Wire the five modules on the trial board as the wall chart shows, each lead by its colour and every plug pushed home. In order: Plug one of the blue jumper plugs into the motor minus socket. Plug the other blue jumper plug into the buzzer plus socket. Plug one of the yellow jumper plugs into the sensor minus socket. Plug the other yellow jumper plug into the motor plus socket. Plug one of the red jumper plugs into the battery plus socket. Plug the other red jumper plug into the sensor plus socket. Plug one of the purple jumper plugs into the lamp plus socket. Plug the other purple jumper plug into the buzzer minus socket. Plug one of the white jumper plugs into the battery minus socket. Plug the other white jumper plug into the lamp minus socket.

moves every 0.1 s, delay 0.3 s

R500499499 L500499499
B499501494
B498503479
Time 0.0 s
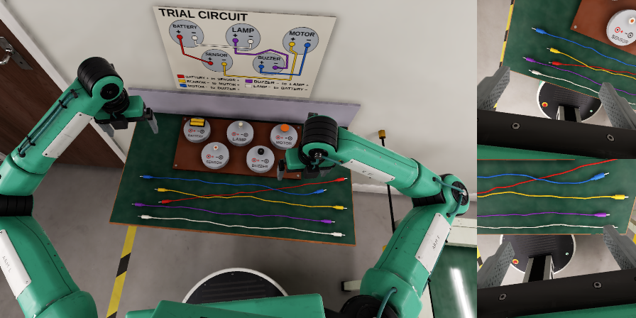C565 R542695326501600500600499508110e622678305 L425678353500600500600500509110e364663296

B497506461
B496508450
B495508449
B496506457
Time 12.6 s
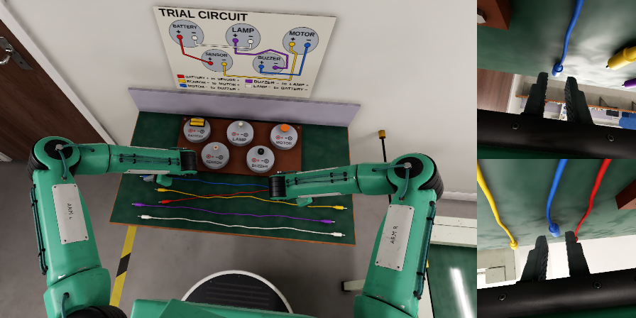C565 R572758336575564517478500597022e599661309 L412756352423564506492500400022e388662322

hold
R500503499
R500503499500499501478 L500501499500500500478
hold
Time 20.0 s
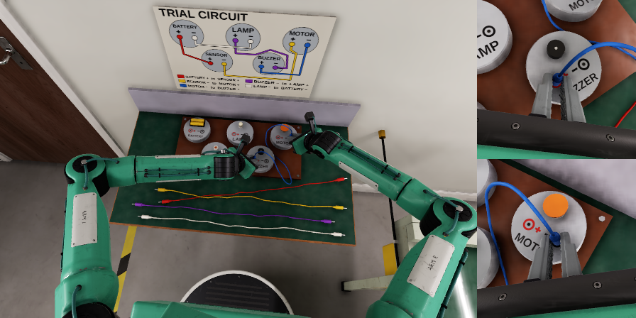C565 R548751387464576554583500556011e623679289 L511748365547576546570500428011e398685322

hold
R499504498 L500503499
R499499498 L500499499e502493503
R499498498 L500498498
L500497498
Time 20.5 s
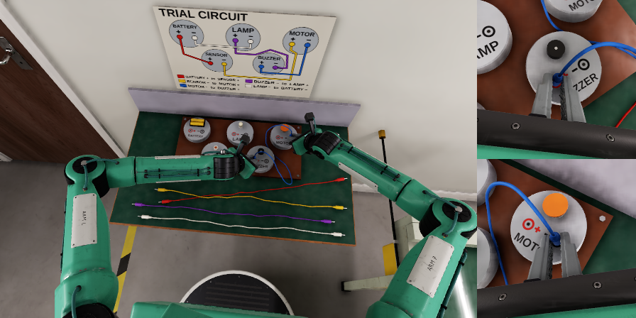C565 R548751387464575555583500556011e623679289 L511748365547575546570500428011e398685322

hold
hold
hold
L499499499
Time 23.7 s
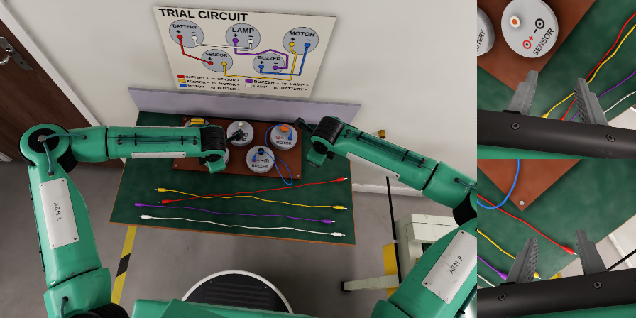C565 R566727352517598511551482584046e626650289 L472726350486598515532518407046e392648323

R513508474490493484500 L469507490494507517500e505496502
R511514475491493485500 L471513490494507517500
R510518477491493485500 L473518491495507517500
R510521478491492485500 L475521491495507517500
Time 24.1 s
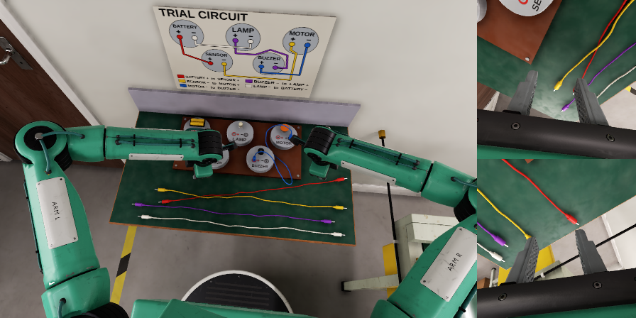C565 R572729340537593501538484591046e623647291 L458727345464593510517517403046e392645323

R510524479491492485500 L476524491494508517500
R509524480491493485500 L477523491494508516500
R508523480491494485500e479513517 L477522491495507516500
R508520482492494487500 L479521492495506515500
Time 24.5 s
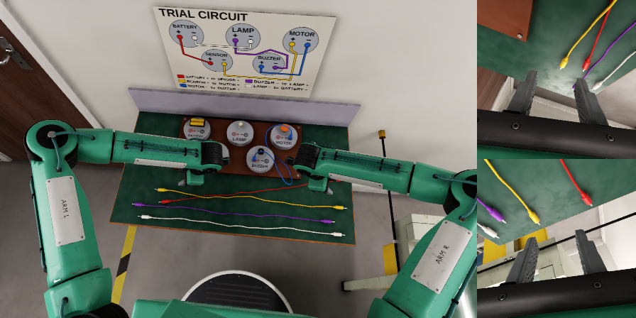C565 R576737331557582495524490597046e618651296 L447736342443582507503511401046e398649325

R506515486494495490500 L484516494496505511500
R504510490496496493500 L489510496498504507500
R501505494498498496500 L494504497499502504500
R500501497
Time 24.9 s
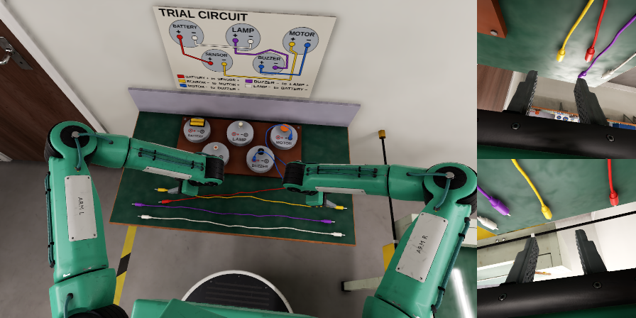C565 R580746323572568491514498599046e611656302 L438746339427568508491502400046e403655328

hold
hold
R504503499500500500476 L495503500500499500476
R509507498 L490507500
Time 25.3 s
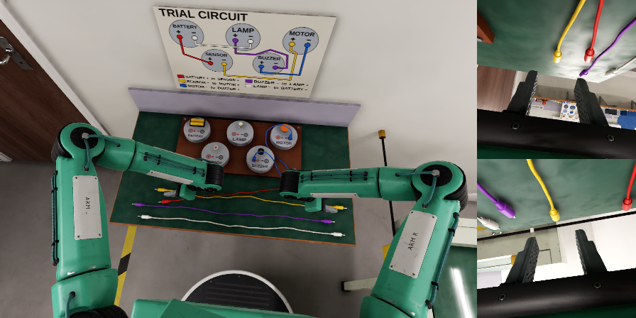C565 R581749321576564491511500599046e609658303 L435748338424564509489500401046e404656328

R514512498 L484512501500498500500e493506498
R516516497 L482515502500497500500e493507499
R513517498 L485517502e495509499
R508515499 L490516500501499500500
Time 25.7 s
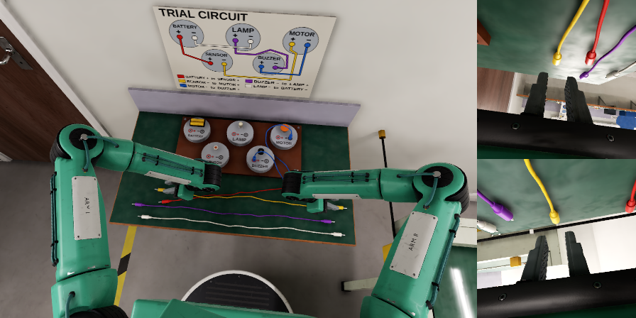C565 R584752321576564491511501599022e611659302 L432751338424564507490500400022e402657327

R503512499 L496513499
R500507499 L499507500
hold
L500500499
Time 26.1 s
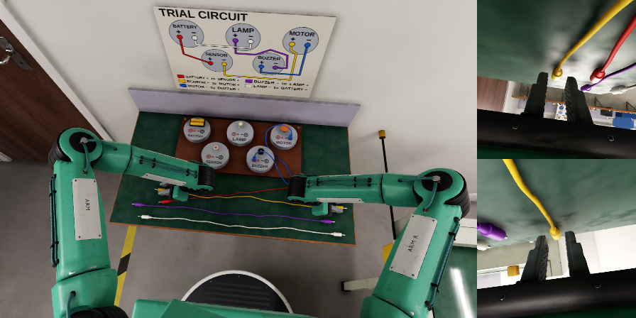C565 R588758320576564491511501599022e612663301 L427758339423564506493500400022e401661327

R500500499500500500478 L500500499500500500478
hold
hold
R500500500
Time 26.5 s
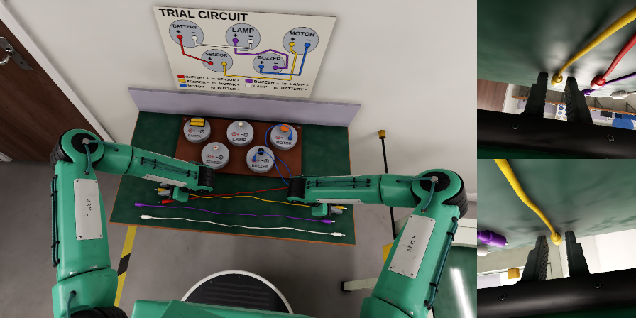C565 R588759320576564491511501599017e612664301 L427758339423564506493501400021e401661327

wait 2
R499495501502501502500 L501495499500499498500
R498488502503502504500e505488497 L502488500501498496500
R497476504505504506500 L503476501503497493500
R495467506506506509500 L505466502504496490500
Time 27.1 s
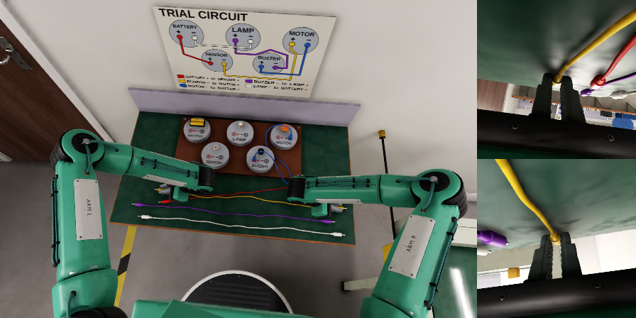C565 R588759320576565491512500599011e613663300 L427758339424565506493501400011e400661327

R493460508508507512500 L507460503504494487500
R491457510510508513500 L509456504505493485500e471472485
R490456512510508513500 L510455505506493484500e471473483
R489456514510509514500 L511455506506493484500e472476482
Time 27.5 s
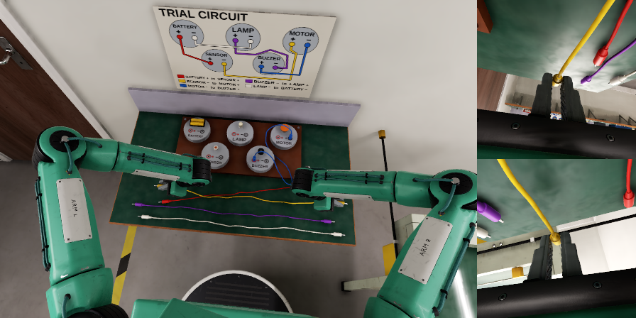C565 R586746323566575492520493598012e620654295 L430745340434575505500506400012e391652323

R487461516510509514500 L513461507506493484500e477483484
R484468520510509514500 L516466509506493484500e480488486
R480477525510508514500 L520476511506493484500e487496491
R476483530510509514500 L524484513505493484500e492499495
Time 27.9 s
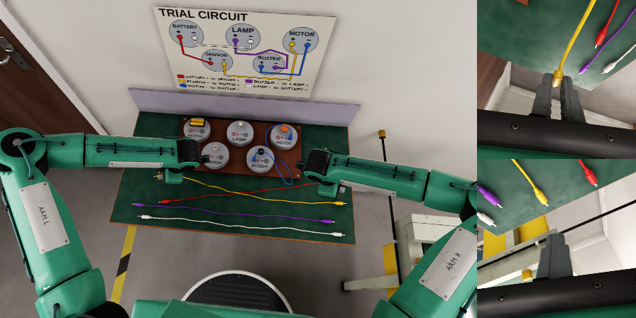C565 R581729330549587497535484592000e627645287 L435727343453588506512514402011e379641316

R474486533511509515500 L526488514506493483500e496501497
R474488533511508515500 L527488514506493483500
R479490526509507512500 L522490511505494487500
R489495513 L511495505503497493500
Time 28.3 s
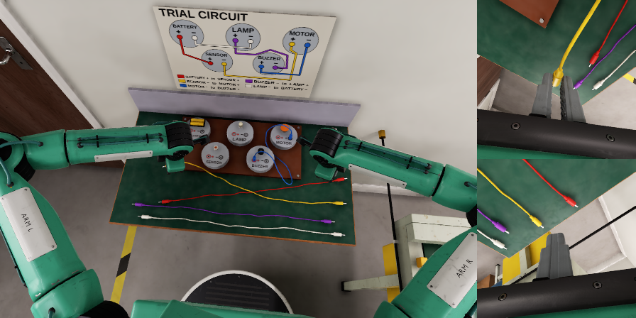C565 R571721342530595506550479584000e627644286 L444719349474596510526517405011e375640313

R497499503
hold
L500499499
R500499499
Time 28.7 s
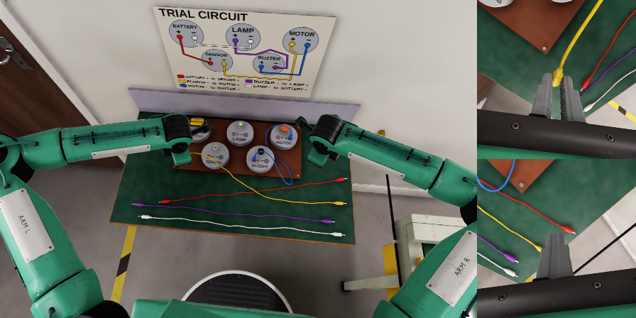C565 R566718350520597511558479579000e626645288 L450716352485598513533518407011e374641312

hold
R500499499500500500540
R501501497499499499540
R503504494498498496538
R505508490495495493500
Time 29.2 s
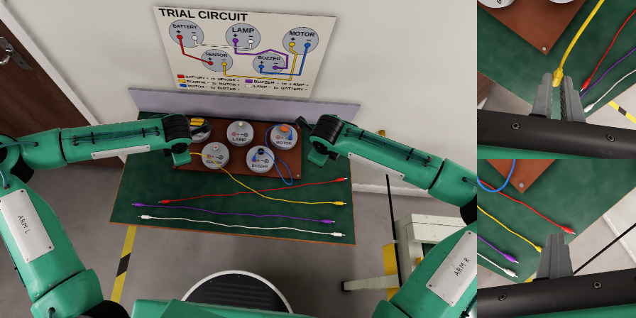C565 R566718350520597512557479579008e626645288 L450716352485598513533518407011e374641312

R508511486493493490500
R510513483492492487500
R510512481491491486500
R511511480491490486500
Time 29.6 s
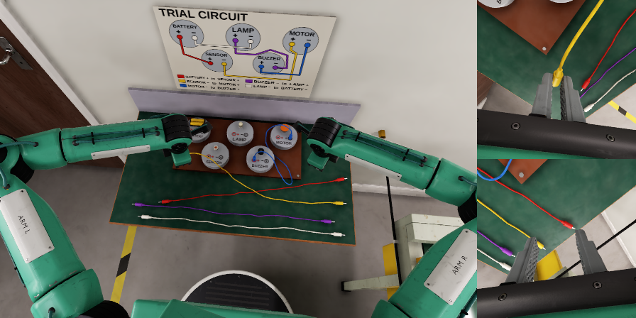C565 R568722346528596507550479584046e625645289 L450716352485598513533518407011e374641312

R512510479491490486500
R512510479491491486500
R511510480490491486500e487499511
R511515481490491485500
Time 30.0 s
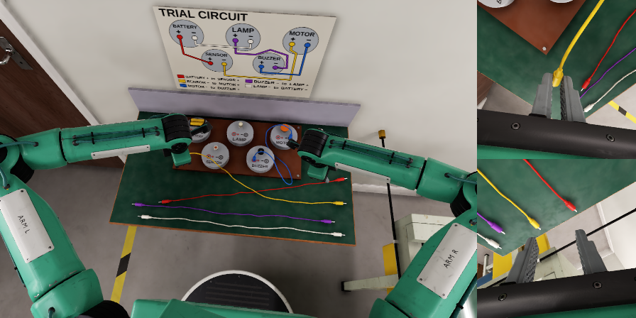C565 R573727338547588500533482593046e621646293 L450716352485598513533518407011e374641312

R511521482491491486500
R509531484491491487500
R508537486491491487500
R506534488493493489500
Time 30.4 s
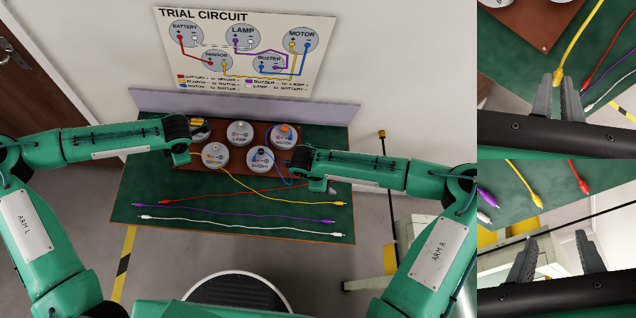C565 R578734330564576496518491598046e616647297 L450716352485598513533518407011e374641312

R504525492496495493500
R502513495498497497500
R501505497
hold
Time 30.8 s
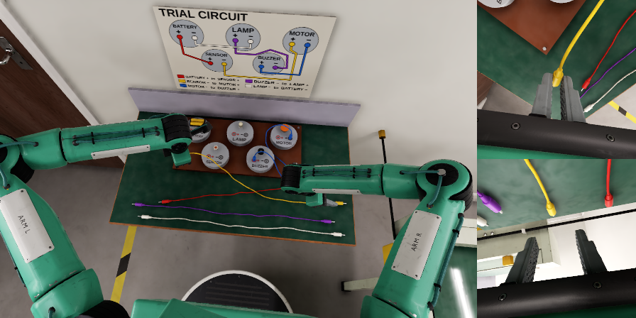C565 R580747325576565496506499600046e609656303 L450716352485598513533518407011e374641312

hold
R504502500500500500476
R509506499
R515512499500501500500e504504498
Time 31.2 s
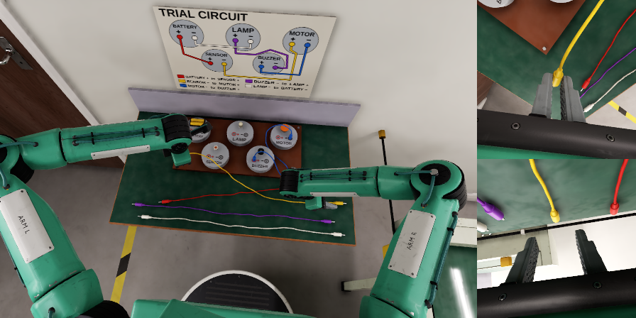C565 R581749325576564496505500600046e608657303 L450716352485598514533518407011e374641312

R518515499
R514517499
R508516498
R504511499
